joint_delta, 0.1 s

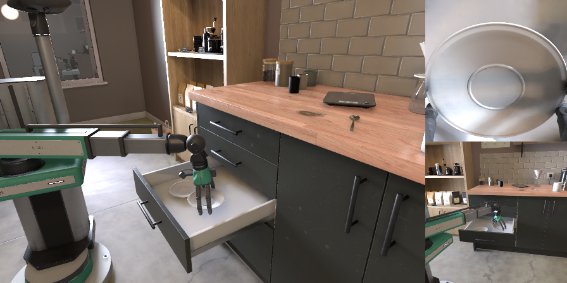R joints -64 105 140 0 -82 -90, 386 681 549, 6 12 -99, -90 44 0, 126, tips 18 -79 143, 18 81 142, -18 79 143, -18 -80 143. Torso joints 463. Camera 1229 396 1149, -87 33 -36, 36 93 -3

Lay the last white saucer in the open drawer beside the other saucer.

Rt499518506i501473508m501478506r501525507 T490
